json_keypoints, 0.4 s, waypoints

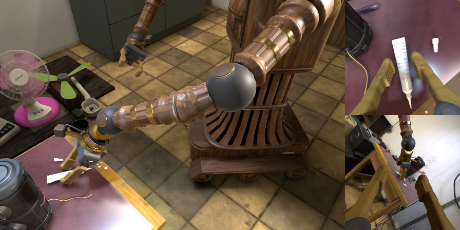R 501 84 571, 1 100 6, 80 -4 60, 50. L 654 439 469, 67 20 -72, 29 -96 0, 31. Camera 382 842 1054, -2 -73 -69, -100 3 0
{"right": {"points": [499.8, -36.0, 563.9, 473.1, 85.4, 549.8, 529.2, 82.3, 592.2]}, "left": {"points": [574.2, 415.4, 555.0, 661.3, 415.0, 468.6, 646.8, 463.5, 468.7]}}

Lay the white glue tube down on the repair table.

{"right": {"points": [500.1, -36.0, 563.8, 473.3, 85.4, 549.8, 529.3, 82.3, 592.2]}, "left": {"points": [567.8, 413.0, 582.3, 655.3, 411.0, 495.8, 640.0, 462.6, 495.9]}}
